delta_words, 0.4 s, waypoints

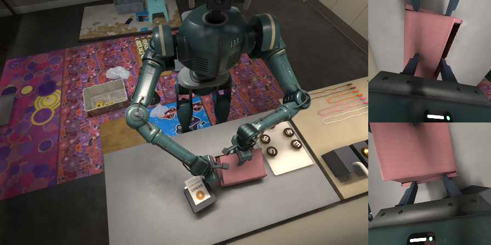R 139 871 205, 47 88 10, 20 1 -98, 64. L 235 821 253, 4 99 -16, -21 16 96, 51. Base. Camera 946, -2 88 48, 100 2 0

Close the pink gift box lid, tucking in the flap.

R left 1 down 8 tipleft 1 open 1 L left 3 down 31 away 16 tipnear 9 tipright 2 open 17 B500500500
